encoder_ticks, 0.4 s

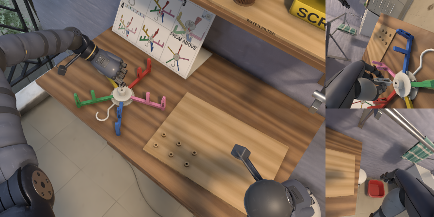R joints 94 13 -74 93 -122 98 -106, 561 29 282, 0 0 -100, 100 0 0, 96, tips 15 -12 123, 21 106 124, 4 106 125, -13 107 122, -28 104 102. L joints 20 102 -58 71 -6 55 41, 397 647 96, 43 14 -89, -45 89 -8, 0, tips 21 -45 123, 22 -72 127, 6 -35 72, -10 -40 66, -21 -39 60. Torso joints 684. Camera 226 -43 957, 26 49 -83, 91 -40 4
3113,2191,1202,3111,656,3164,842,96,15,-12,123,21,106,124,4,106,125,-13,107,122,-28,104,102,2271,3211,1391,2858,1983,2678,2519,0,21,-45,123,22,-72,127,6,-35,72,-10,-40,66,-21,-39,60,684

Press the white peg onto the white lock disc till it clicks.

3113,2191,1201,3111,656,3164,841,96,15,-12,123,21,106,124,4,106,125,-13,107,122,-28,104,102,2265,3201,1398,2846,1970,2681,2522,0,22,-50,121,22,-67,126,6,-35,72,-10,-39,66,-21,-39,60,684
